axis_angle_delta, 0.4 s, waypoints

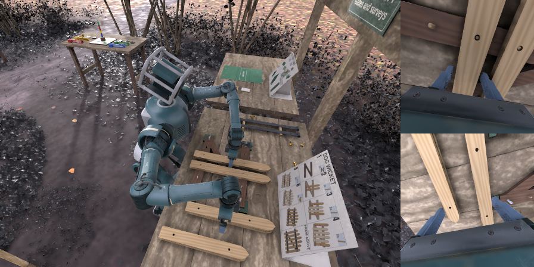R 433 -451 144, 0 0 -100, 0 100 0, 110. L 429 -66 35, 0 0 -100, -1 -100 0, 64. Base. Camera 407 -818 922, -16 71 -68, 97 24 2

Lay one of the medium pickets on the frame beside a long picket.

right position: 0.4 0.5 -0.4; rotation: 0.00 0.00 -1.00 16.1; gripper: 7.1
left position: 0.0 0.5 3.8
base: 0.0 0.0 0.0
